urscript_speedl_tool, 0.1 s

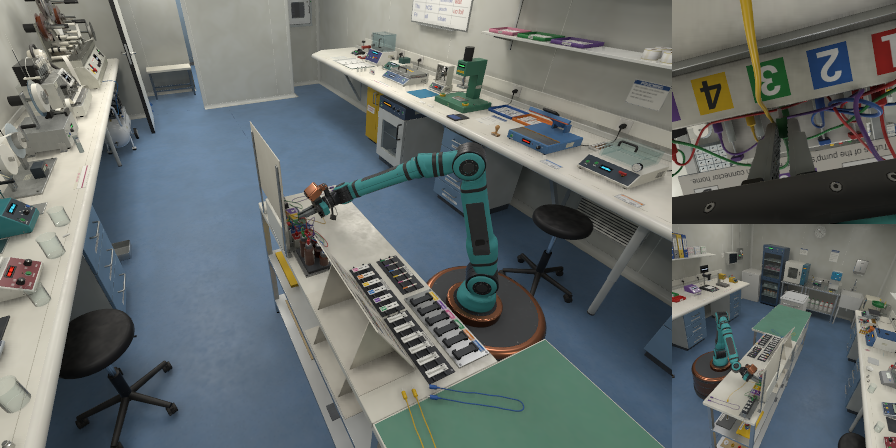R -162 902 1306, -88 28 -39, 41 0 -91, 10. Camera 981, 0 59 81, 100 1 0

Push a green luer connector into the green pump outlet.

speedl(in_tool([0.020, 0.010, 0.006, 0.00, 0.00, 0.00]), a=5)
rq_move(254)
